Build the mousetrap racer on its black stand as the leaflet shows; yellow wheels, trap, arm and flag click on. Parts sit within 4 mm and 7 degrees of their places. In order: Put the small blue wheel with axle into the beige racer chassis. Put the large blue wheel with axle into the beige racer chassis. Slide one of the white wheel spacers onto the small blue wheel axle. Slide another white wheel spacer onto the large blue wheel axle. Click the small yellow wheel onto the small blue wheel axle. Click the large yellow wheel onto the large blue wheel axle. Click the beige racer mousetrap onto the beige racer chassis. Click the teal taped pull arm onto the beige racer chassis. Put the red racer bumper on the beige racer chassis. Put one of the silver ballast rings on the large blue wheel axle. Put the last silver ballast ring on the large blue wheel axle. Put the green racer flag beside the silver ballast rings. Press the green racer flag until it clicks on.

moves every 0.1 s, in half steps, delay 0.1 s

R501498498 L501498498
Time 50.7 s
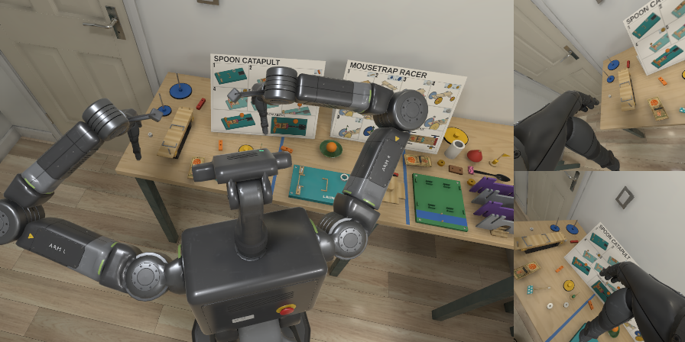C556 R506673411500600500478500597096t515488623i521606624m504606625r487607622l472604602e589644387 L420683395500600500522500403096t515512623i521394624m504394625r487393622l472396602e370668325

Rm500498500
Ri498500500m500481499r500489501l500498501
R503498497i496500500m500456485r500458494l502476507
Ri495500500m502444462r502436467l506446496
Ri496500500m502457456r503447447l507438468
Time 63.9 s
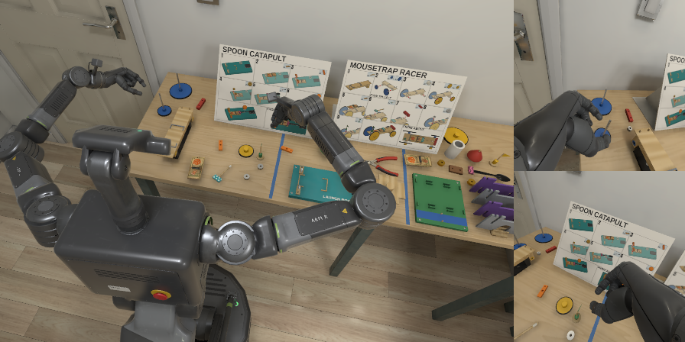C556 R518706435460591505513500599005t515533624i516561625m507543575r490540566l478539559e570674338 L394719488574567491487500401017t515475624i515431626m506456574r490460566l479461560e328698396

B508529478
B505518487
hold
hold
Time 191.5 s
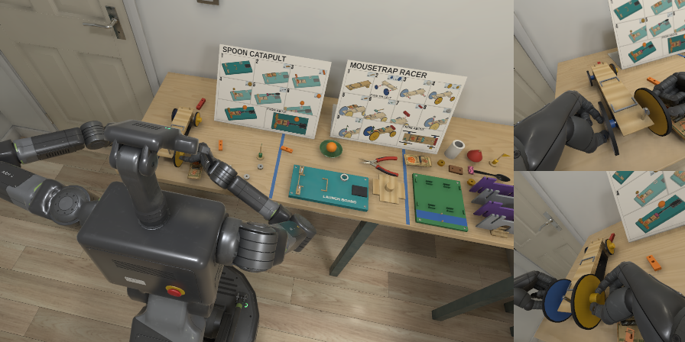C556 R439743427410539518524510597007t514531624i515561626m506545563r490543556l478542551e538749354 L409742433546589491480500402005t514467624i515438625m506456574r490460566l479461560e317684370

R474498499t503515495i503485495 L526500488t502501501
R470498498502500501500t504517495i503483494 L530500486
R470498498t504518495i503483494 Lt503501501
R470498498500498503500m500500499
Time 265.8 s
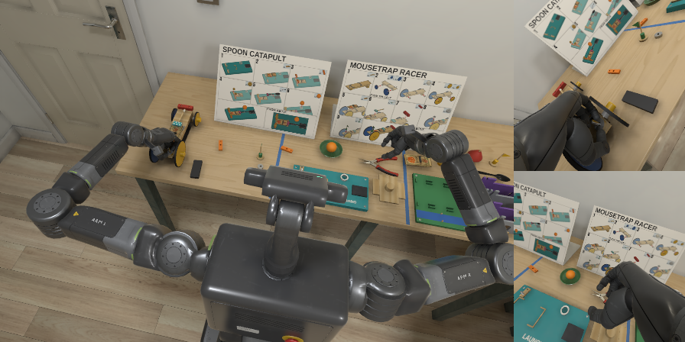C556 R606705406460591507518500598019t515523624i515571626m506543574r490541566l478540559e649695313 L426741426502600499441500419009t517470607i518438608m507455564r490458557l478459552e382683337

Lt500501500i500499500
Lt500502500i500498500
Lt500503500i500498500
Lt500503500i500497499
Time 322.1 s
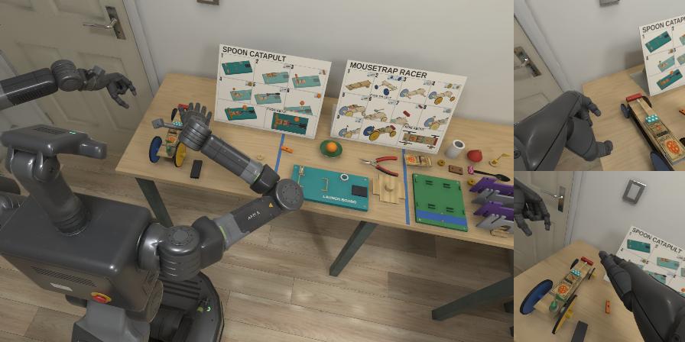C556 R447711425471594519511483598030t556604574i527644597m504654602r482645597l460623585e523707362 L392709463543590491480500402032t515486624i515421626m506457575r490459566l479461560e300666398

hold
hold
hold
hold
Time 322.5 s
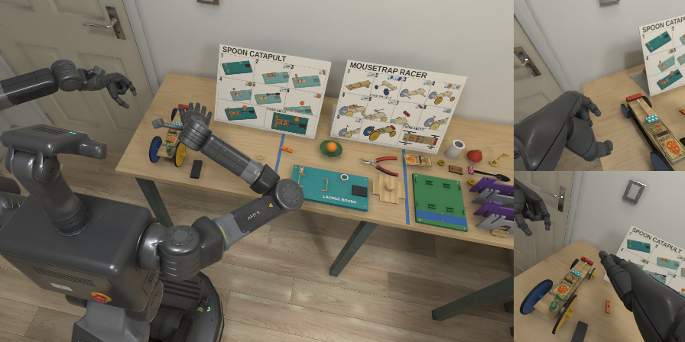C556 R447711425471594519511483598030t556604574i527644597m504654602r482645597l460623585e523707362 L392710463543590491480500402032t515486624i515421626m506457575r490459566l479461560e300666398

done
